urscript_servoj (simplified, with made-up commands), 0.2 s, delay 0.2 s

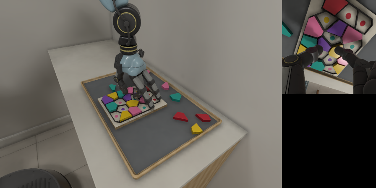R joints -17 48 -21 107 32 30 33, 697 7 69, 0 0 -100, 51 -86 0, 28, tips 0 -27 176, 30 116 164, 0 24 178, -30 118 163. Torso joints 581. Camera 509 -448 444, 37 70 -62, 89 -45 2
servoj([-0.2912, 0.8401, -0.3640, 1.8702, 0.5582, 0.5295, 0.5826])
rq_move(208)
set_thumb([0.000, -0.027, 0.176])
set_index([0.030, 0.116, 0.164])
set_middle([0.000, 0.024, 0.178])
set_ring([-0.030, 0.118, 0.163])
set_torso([0.581])

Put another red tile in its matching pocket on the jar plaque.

servoj([-0.0843, 0.8782, -0.2258, 1.6781, 0.3064, 0.6168, 0.0462])
rq_move(197)
set_thumb([0.000, -0.030, 0.176])
set_index([0.030, 0.124, 0.158])
set_middle([0.000, 0.028, 0.178])
set_ring([-0.030, 0.125, 0.157])
